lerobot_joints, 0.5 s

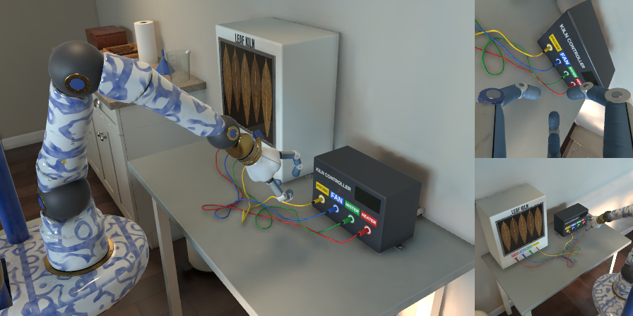R joints 77 22 62 123 137 -7 -100, 562 -157 182, 68 -3 -73, 31 -89 33, 44, tips 0 -30 133, 26 15 133, -26 15 133. Torso joints 537. Base. Camera -9 -946 758, 42 78 -46, 87 -50 -5
{"j1.pos": 77.3, "j2.pos": 22.4, "j3.pos": 61.7, "j4.pos": 122.6, "j5.pos": 136.8, "j6.pos": -6.7, "j7.pos": -99.6, "grip.pos": 31, "thumb_x.pos": 0.0, "thumb_y.pos": -30.3, "thumb_z.pos": 133.0, "index_x.pos": 25.8, "index_y.pos": 15.0, "index_z.pos": 132.6, "middle_x.pos": -25.9, "middle_y.pos": 15.4, "middle_z.pos": 132.9, "t1.pos": 536.5, "forward.pos": 0.0, "left.pos": 0.0, "turn_left.pos": 0.0}

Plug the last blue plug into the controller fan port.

{"done": true}
